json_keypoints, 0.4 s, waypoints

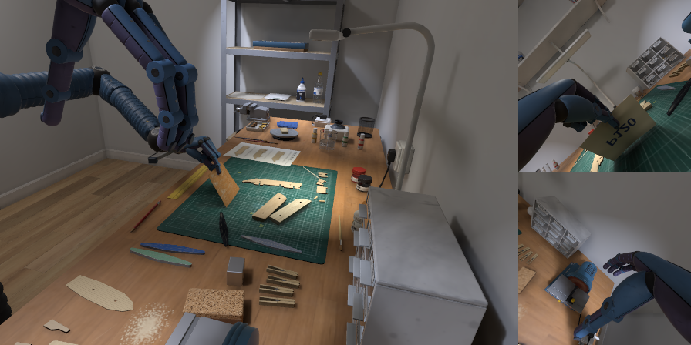R 854 -117 417, 0 0 -100, 100 0 0, 116, tips 15 -27 139, 23 111 142, 6 111 142, -11 111 137. L 699 507 94, 76 -12 -64, -63 10 -77, 0, tips 16 -29 145, 15 -43 143, 7 -38 71, -10 -36 58. Camera 1058 -362 499, -23 89 -40, 96 27 4
{"right": {"points": [854.3, -116.9, 536.5, 785.9, -117.2, 416.7, 922.1, -117.2, 416.3], "thumb": [15.0, -27.0, 138.7], "index": [23.1, 110.7, 142.2], "middle": [6.1, 111.0, 142.1], "ring": [-10.6, 111.5, 137.5]}, "left": {"points": [607.2, 520.4, 171.0, 692.3, 507.5, 86.7, 704.9, 505.5, 102.1], "thumb": [16.0, -29.2, 144.6], "index": [15.0, -43.1, 143.4], "middle": [6.7, -37.5, 70.6], "ring": [-9.5, -35.8, 58.1]}}

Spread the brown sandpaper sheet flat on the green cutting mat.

{"right": {"points": [853.4, -118.4, 537.0, 785.2, -118.6, 417.0, 921.4, -118.6, 416.9]}, "left": {"points": [584.2, 521.6, 135.8, 675.0, 509.5, 57.6, 686.8, 507.8, 74.2], "thumb": [15.6, -40.7, 143.8], "index": [17.5, -30.9, 137.0], "middle": [6.4, -37.0, 68.8], "ring": [-9.5, -35.2, 58.1]}}
